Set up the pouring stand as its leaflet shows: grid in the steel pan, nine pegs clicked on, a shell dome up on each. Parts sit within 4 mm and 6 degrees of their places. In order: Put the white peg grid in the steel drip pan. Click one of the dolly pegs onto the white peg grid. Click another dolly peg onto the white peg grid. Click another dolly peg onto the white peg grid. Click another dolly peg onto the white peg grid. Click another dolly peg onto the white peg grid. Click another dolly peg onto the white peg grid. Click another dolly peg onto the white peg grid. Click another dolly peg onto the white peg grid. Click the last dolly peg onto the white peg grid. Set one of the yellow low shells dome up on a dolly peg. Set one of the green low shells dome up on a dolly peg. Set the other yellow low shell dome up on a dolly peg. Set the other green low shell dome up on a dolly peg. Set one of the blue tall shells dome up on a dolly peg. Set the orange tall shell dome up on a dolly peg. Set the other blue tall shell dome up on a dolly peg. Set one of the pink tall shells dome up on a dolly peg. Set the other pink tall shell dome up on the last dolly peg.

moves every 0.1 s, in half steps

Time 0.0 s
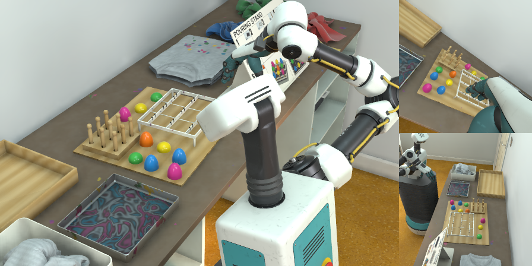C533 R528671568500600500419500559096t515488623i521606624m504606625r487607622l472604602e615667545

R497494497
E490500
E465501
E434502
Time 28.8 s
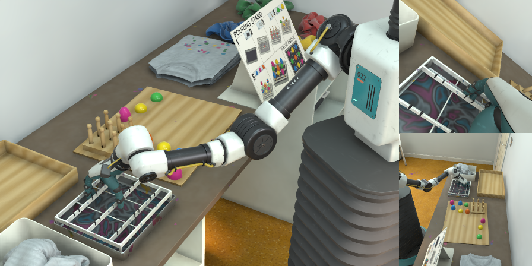C533 R438740535502600495412505547082t515498624i524595626m507595625r490540566l479539559e535699552

hold
R506496499
hold
Ri500500499
R504496499
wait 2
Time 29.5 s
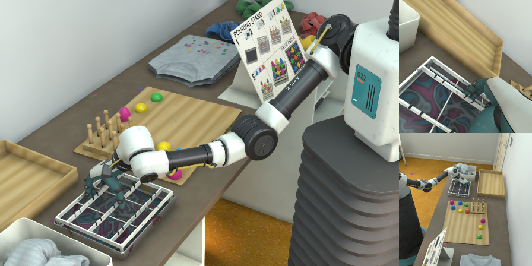C533 R439740535503600495412505547083t515498624i524596625m507595625r490540566l479539559e536700552

hold
R500490500t500506500i500491501m500493501
R500480500t500512500i500485501m500499500
R500462500t500512500i500498500
R500446502t500511500
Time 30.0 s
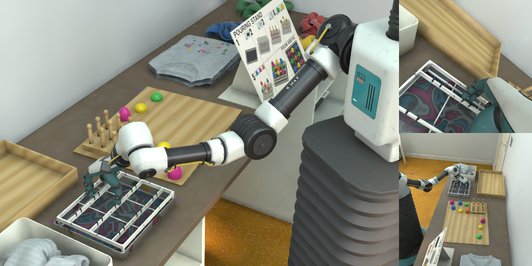C533 R439737535503600495412505547068t515508624i524589626m507593625r490540566l479539559e535699551

R497434515500494500500t500504500i499497500m500496500
R491432533502486500500t501517498i499487500m499487499r500500498l500500498
R483442559504476499500t500502500i500495500m500496500r500500501l500500501
R475454580504468499500t499509500i500488500m500488500r500500501l500500501
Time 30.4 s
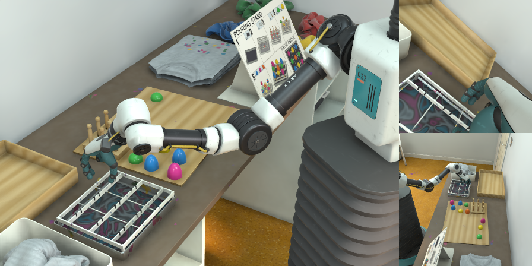C533 R436724543503600497407504537050t516519624i524582625m506586625r490540566l479539559e532698555

R473468590504464499500t499507501i500488500m500488501r500500501
R474472592504462501500i500488500
R473474590507460505500t500502500i500495500m500488500
R473474588508460506500t500501500i500495500m500495500
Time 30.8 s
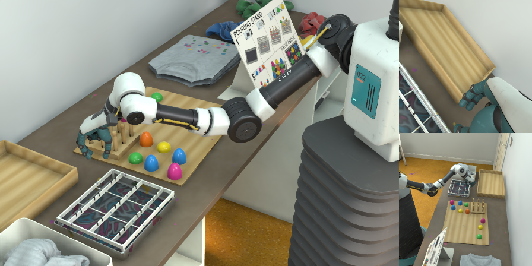C533 R431720559503600500401503515030t515527625i524570625m506572626r490540566l478539560e528699570

R473474588506462507500m500494500
R473476590503462505500t501511497i500495499m500496498r500500499l501500499
R476480594503462503500t502523493i499490497m500489496r500500497l501500497
R481486595503460503500t500499500i500501500m500499500r500501500l501500500
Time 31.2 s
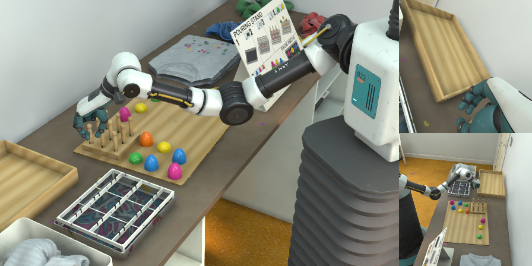C533 R425716579499600504401500485006t516541621i523561624m506562623r490540564l479539558e524696587

R489494595500460502500i500503501r500500501l500500501
R497506593498462498500m500505502
R508518588495462497500
R515532576493464497500
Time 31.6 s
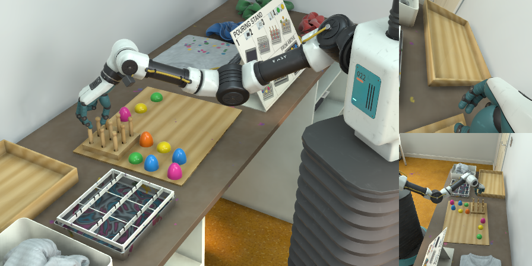C533 R425719597499600503408500460023t515528624i523566625m506566625r490540566l479539560e524690603

R515546556494474499500
R511558532496486499500
R507558511
R506552501500498500500
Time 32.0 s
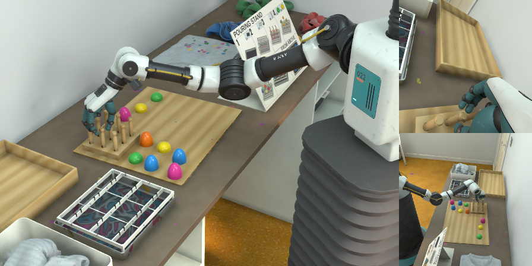C533 R426730603500600500413500451024t515528624i523566625m506566625r490540566l479539560e525690610

R504530499
R504510499
hold
hold
Rt500505500i500496500m500496500
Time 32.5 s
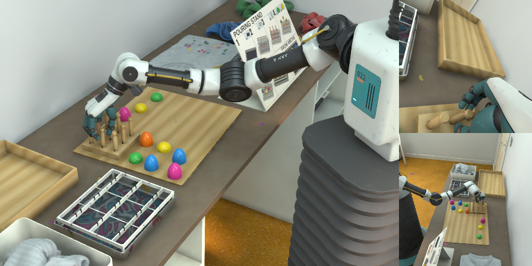C533 R426734603500600500413500451024t515528624i523566625m506566625r490540566l479539560e526691609

hold
Rt500505500i500495500m500495500
Rt500504500i500495500m500495500
Rt500504500i500495500m500495500
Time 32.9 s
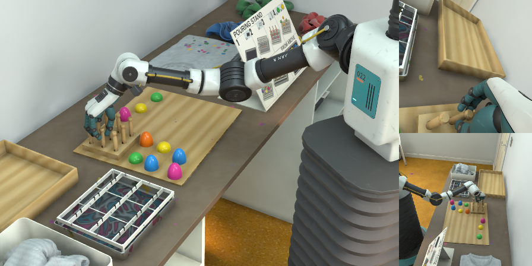C533 R426734603500600500413500451011t515534624i523560625m506560625r490540566l479539560e526691609

Rt500504500i500495500m500495500
Rt500504500i500495500m500495500
Rt500499500i500495500m500499500
Rt500504499i500498499m500498499
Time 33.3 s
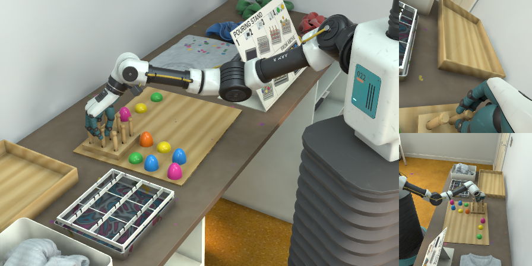C533 R426733603500600500413500451007t515534625i524555626m506557626r490540566l479539560e526691609

Rt501512496i499497498m500496497r500500498l500500498
Rt502517494i499496497m499494497r500500497l501500497
Rt501513496i499496498m499495498
R504492499i499494498m500494497r500500497l501501497
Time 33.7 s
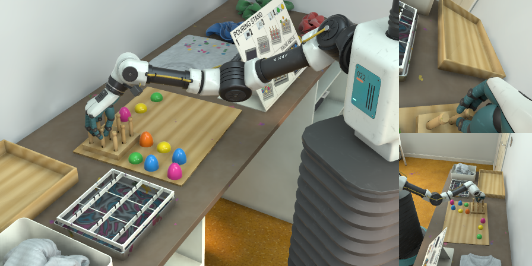C533 R426733603500600500413500451004t516538624i524556625m506557625r490540563l479539557e526691609

R504474499r500500497
R504452499m500493497l500500498
R504434491r500500497l500500498
R507432478498498500500
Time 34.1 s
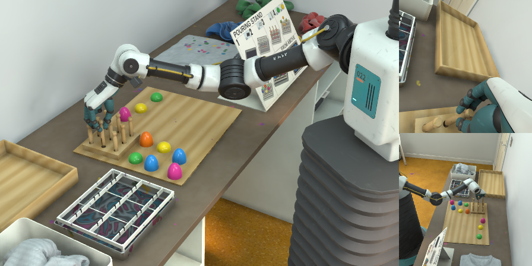C533 R426725602499600500413500451004t515537624i524555625m506557625r490540560l479540554e526690610

R514436452500496500500t501512496r500501497l500501498
R524444425500494500500l500501498
R533458402500492500500t501513496
R541472394t501514495i498493498m499492497r499501499l500501499
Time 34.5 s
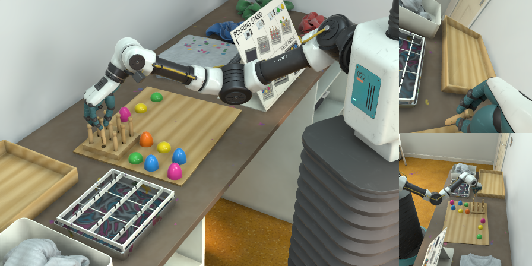C533 R430716587499600500415499448004t516538624i524555625m506557625r490541557l479541552e526692607

R545480391498494500500t501516494i498492497m499491496l500501499
R551484392498496498500r500501499
R556488397499498496500r500501499
R561490400501500496500i498493497
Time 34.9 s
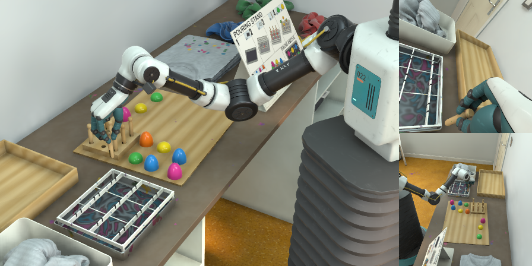C533 R440713567500600499416500446003t515538624i524555625m505556625r490542556l478542551e529699597

R568496402503502497500
R573502407
R583506413500504500500
R587508425498504502500
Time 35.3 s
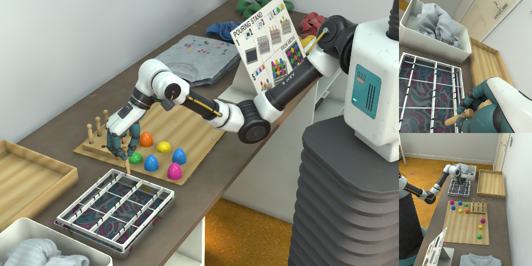C533 R454714549500600500415500448003t515538624i523555625m505557625r490542556l478542551e536708582

R590514436497504505500
R583518452497504507500
R565524471497504505500
R545528483497504505500
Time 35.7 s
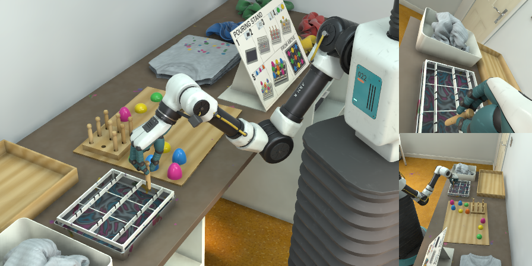C533 R468719541496600498413496451003t515538624i523555625m505557625r490542556l478542551e550717572

R525520492
hold
hold
hold
R508502498502502500500
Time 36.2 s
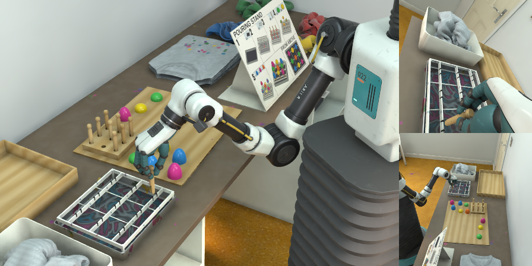C533 R470721540495600498413495451003t515538624i523555625m505557625r490542556l478542551e554719571

R512506497504504501500
R509508496
R505506497
R502508500
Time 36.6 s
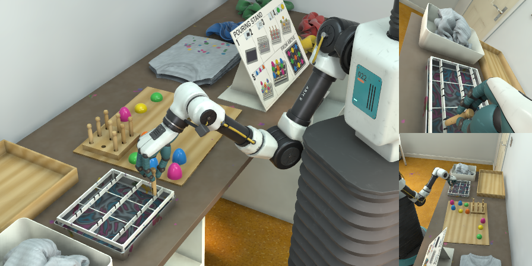C533 R471723539495600500412495453003t515538624i523555625m505557625r490542556l478542551e557720569

R502508500
R502508500
R503508497
hold
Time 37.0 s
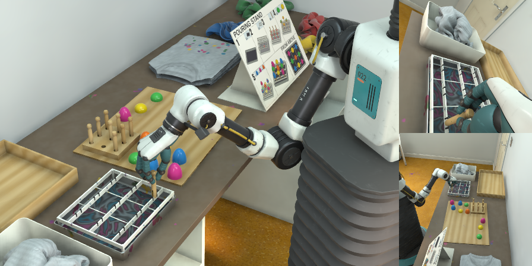C533 R471725540495600500412495453003t515538624i523555625m505557625r490542556l478542551e558720569

hold
hold
R502504500
R502512500t500515494m500491495r500501499
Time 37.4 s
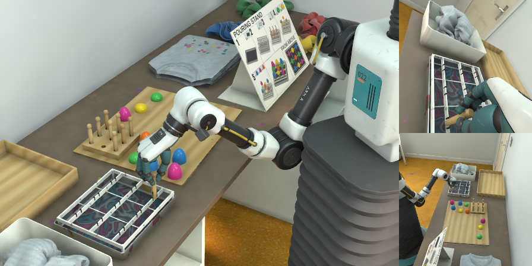C533 R471726539495600500412495453003t515538624i523555625m505556625r490542556l478542551e558721569

R502516500
R504518499
R502518500
R502518500
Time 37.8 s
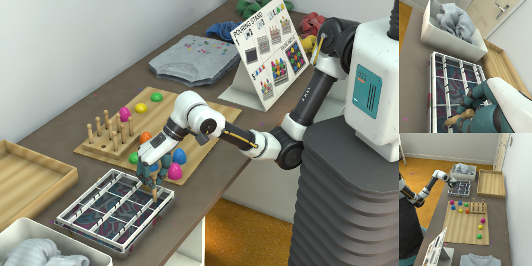C533 R471729539494600499412495453003t515538624i523555625m506556625r490543556l478542551e560721570

R504522499
R504526499
R502520500
hold
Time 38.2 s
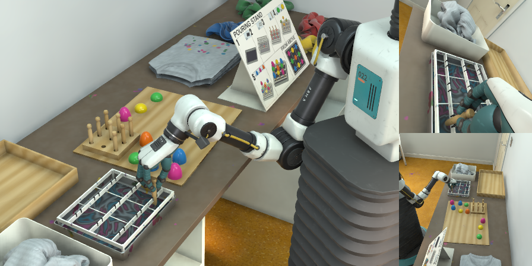C533 R471731539494600499412494453003t515538624i523555625m506556624r490543556l478542551e561722571

hold
R504504499t500511496i499495498m500494497
R504500499t500504499i500498499m500498499
R502498500t500499500i500501500m500501500
R502494500t500497500i500503500m500503500
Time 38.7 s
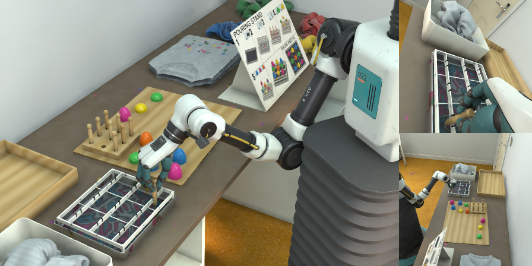C533 R471731540495600500412495453005t515537624i524556625m506557625r490543556l478542551e561722571

R502476500t500495500i500505500m500505500
R500454500500502500500t500491500i500510500m500509500r500498504l500498504
R490436509502506500500i500509500r500499503l500499503
R472436523502510498500i500505501m500504501r500498507l501498506
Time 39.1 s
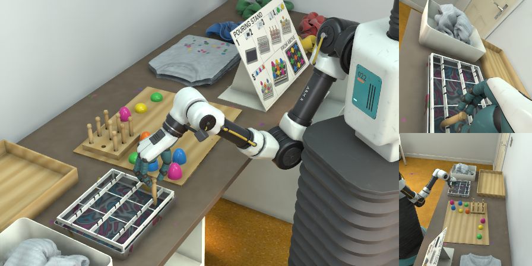C533 R470724540495600500411496454022t515529624i524565625m506566625r490541558l478540554e557720570

R449454547501518494500r500499504
R429478567500524492500l500500503
R417496578501526494500r500500502l500500502
R416506581499524496500m501500500r500500502l500500502
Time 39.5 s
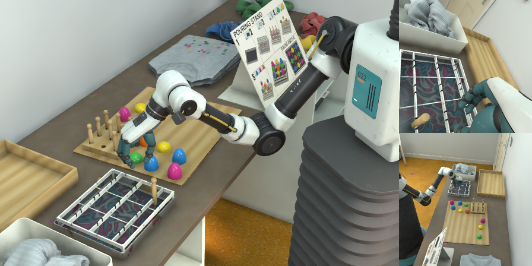C533 R458719552500600501406500467025t515527624i524566626m506567626r490540563l478540558e544714579

R416510581498520498500r500500502
R418510580498516500500r500500502
R420508582498514502500
R421506584497510505500
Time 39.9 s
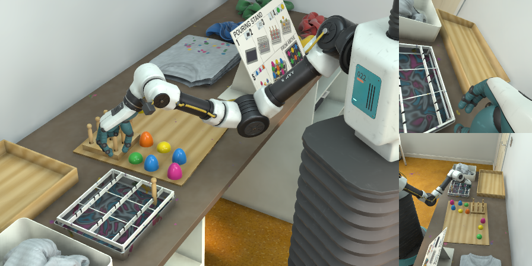C533 R441722568501600499402501478025t515527624i524566626m507567626r490540565l478539559e535707591

R423504587497508505500
R426500591499508504500
R431494594501510504500
R436490597503510503500
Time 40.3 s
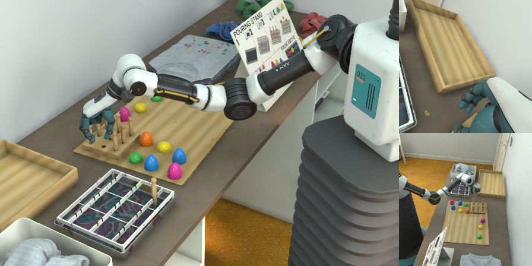C533 R426723586500600498401499484025t515527624i524566626m507567626r490540566l478539559e527697598

R445492599502510502500
R454500597502510500500
R470520577502508500500
R484540549502506500500
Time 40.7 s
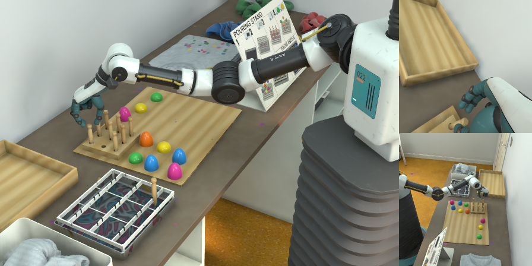C533 R417724605500600499400500491025t515527624i524566626m507567626r490540566l478539559e520686600

R495554522
R501550504
R503532497
hold
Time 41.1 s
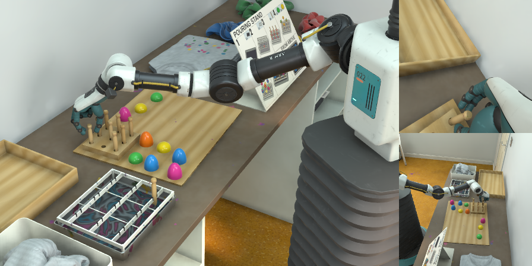C533 R416734608501600499400501492025t515527624i524566626m507567626r490540566l478539559e519685598

hold
hold
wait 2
Rt500503501i500494500m500494500
hold
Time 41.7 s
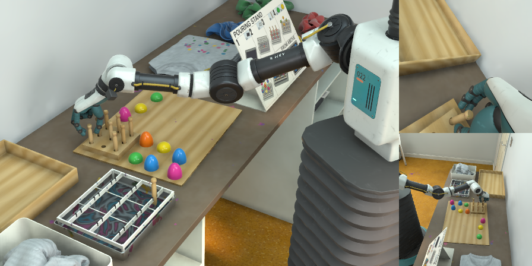C533 R416734608500600499400500492023t515527624i524565626m507566626r490540566l478539559e519685598

Rt500504501i500494500m500494500
Rt500505500i500493500m500494500
Rt500506500i500494500m500494500
Rt500506499i500493499m500494499
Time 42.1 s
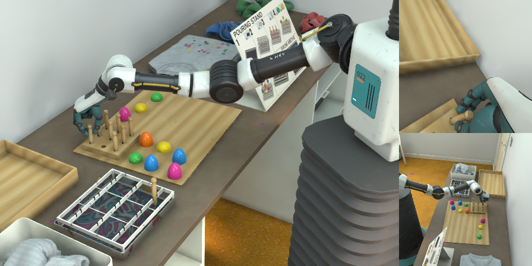C533 R416734608500600499400500492009t515533625i524556626m507557626r490540566l478539559e519685598

Rt500506499i500494499m500494499
Ri499497499m499497499
Rt501512496i498495498m499495497r500500498l501500498
Rt502519494i498493497m499493496r500500497
